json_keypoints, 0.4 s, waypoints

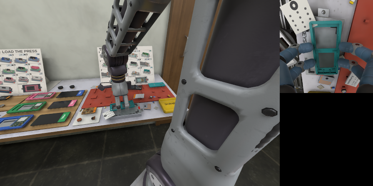R 652 -40 41, 1 -1 -100, 90 -43 1, 46, tips 18 -31 132, 18 31 131, -18 31 131, -18 -31 132. Base. Head -41 34. Camera 313 132 368, 63 -54 -56, -66 -76 0
{"arm": {"points": [650.8, -39.4, 160.5, 622.0, -26.2, 40.2, 681.9, -54.3, 40.9], "thumb": [18.4, -31.4, 132.1], "index": [18.4, 30.7, 131.5], "middle": [-18.4, 30.7, 131.5], "ring": [-18.4, -30.7, 131.6]}, "base": [0.0, 0.0, 0.000], "head": [-0.714, 0.592]}

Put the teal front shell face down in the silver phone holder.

{"arm": {"points": [635.0, -43.6, 155.5, 612.7, -31.3, 35.5, 656.5, -57.8, 35.6], "thumb": [18.4, -21.6, 129.0], "index": [18.4, 16.7, 126.4], "middle": [-18.4, 16.6, 126.5], "ring": [-18.4, -16.8, 126.6]}, "base": [-0.1, 0.0, 0.000]}
